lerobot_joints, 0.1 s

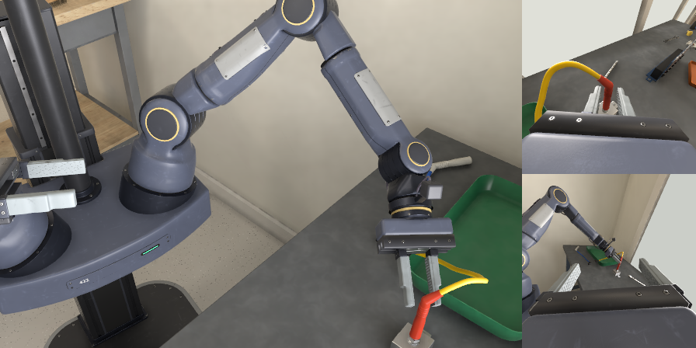R joints -23 -18 -21 135 75 53 44, 327 -67 1195, 39 92 -7, 88 -35 34, 110. L joints 40 36 20 88 54 32 70, 630 317 978, 73 -50 -48, -56 -83 1, 28. Torso joints 496. Camera 887 -152 1634, -63 43 -65, 57 82 -1
{"right_j1.pos": -23.2, "right_j2.pos": -18.0, "right_j3.pos": -21.1, "right_j4.pos": 134.5, "right_j5.pos": 74.6, "right_j6.pos": 53.0, "right_j7.pos": 43.6, "right_grip.pos": 100, "left_j1.pos": 39.9, "left_j2.pos": 35.6, "left_j3.pos": 20.4, "left_j4.pos": 88.3, "left_j5.pos": 53.5, "left_j6.pos": 32.0, "left_j7.pos": 69.7, "left_grip.pos": 26, "t1.pos": 496.4}

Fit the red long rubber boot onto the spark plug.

{"right_j1.pos": -23.2, "right_j2.pos": -17.8, "right_j3.pos": -21.2, "right_j4.pos": 134.5, "right_j5.pos": 74.6, "right_j6.pos": 53.1, "right_j7.pos": 43.4, "right_grip.pos": 100, "left_j1.pos": 39.9, "left_j2.pos": 35.5, "left_j3.pos": 20.3, "left_j4.pos": 88.2, "left_j5.pos": 53.4, "left_j6.pos": 32.2, "left_j7.pos": 69.8, "left_grip.pos": 46, "t1.pos": 496.3}
